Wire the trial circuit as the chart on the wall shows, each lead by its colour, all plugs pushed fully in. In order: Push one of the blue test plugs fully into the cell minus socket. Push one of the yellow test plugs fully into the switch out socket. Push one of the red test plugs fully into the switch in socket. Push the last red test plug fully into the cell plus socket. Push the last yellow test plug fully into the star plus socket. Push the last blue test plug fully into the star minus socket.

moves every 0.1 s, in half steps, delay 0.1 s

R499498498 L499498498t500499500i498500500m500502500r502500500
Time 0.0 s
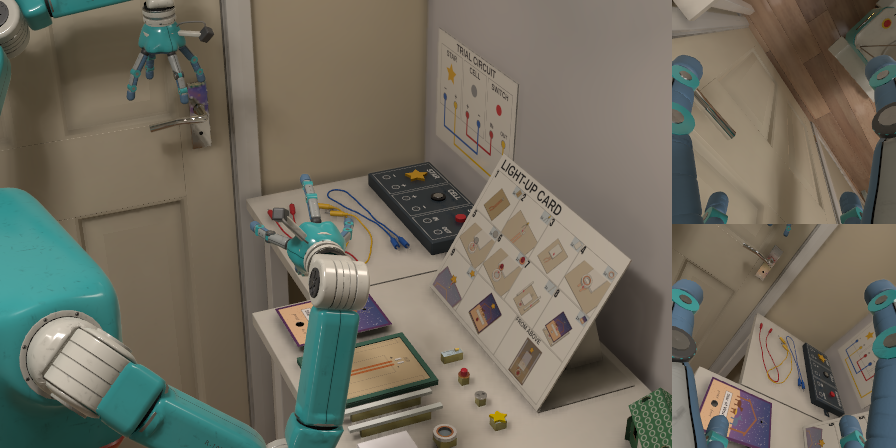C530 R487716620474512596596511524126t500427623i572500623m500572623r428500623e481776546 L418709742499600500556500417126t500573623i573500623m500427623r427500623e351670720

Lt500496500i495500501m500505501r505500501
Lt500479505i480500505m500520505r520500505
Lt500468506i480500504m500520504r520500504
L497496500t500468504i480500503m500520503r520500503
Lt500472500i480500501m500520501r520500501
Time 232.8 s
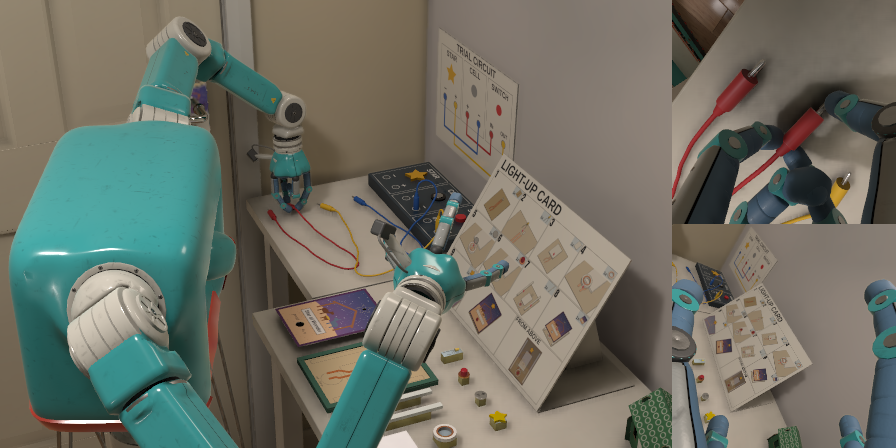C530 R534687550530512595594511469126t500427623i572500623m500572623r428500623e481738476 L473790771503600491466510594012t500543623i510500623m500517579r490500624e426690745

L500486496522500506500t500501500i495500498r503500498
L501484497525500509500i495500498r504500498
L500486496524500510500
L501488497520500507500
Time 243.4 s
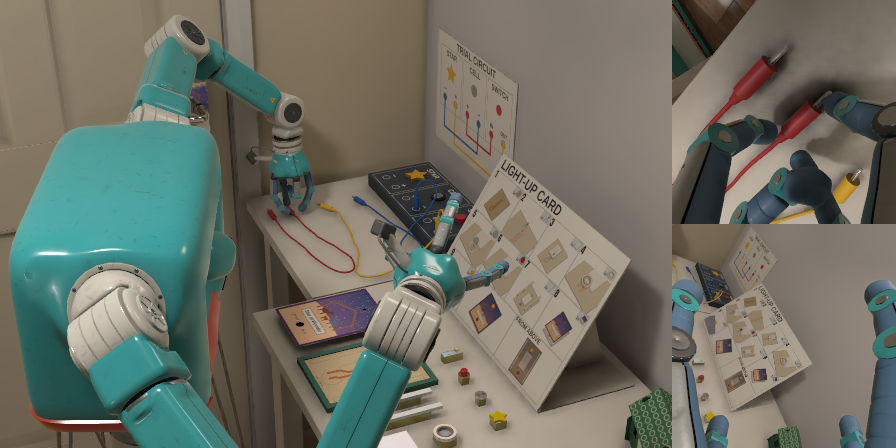C530 R534687550530512595594511469126t500427623i572500623m500572623r428500623e481738476 L474789768505599486463515592013t500543623i515500624m500517579r485500623e424691745

L502492495
L500492496
hold
hold
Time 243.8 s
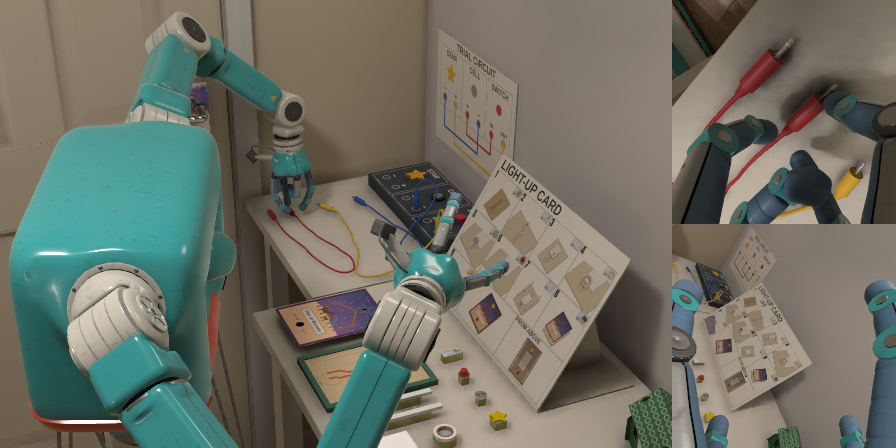C530 R534687550530512595594511469126t500427623i572500623m500572623r428500623e481738476 L474788768505599486463515592013t500543623i515500624m500517579r485500623e425689744

L500498500
hold
L497498504500490500500
L495496507502480499500
L494496506502482499500
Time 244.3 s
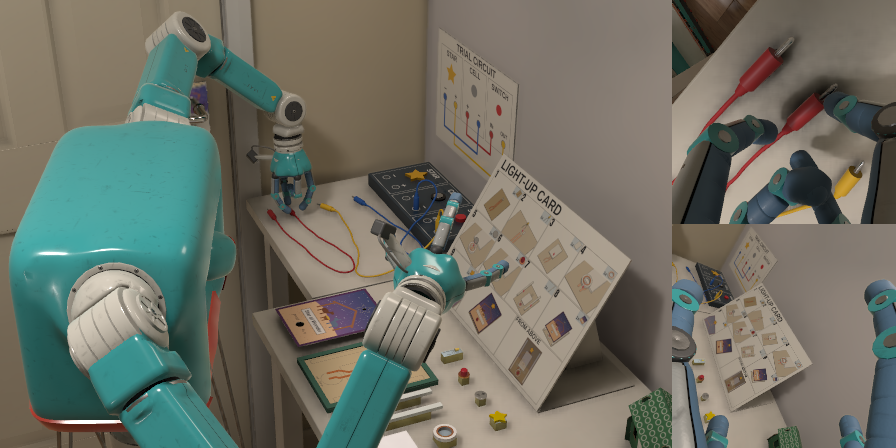C530 R534687550530512595594511469126t500427623i572500623m500572623r428500623e481738476 L474788768506599487458515590013t500543623i515500624m500517579r485500623e425688744

L496496502500490500500
hold
hold
L499500498
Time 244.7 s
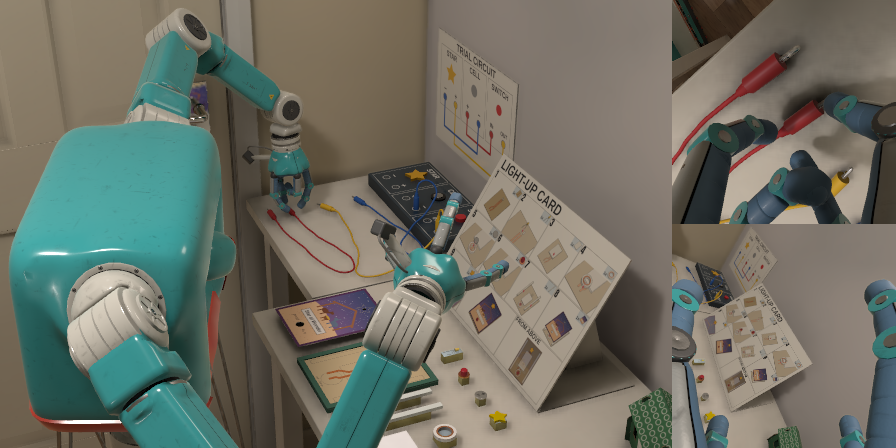C530 R534687550530512595594511469126t500427623i572500623m500572623r428500623e481738476 L474788769507599487452514587013t500543623i515500624m500517579r485500623e425687744

hold
L499502498
L500504500
L500504500
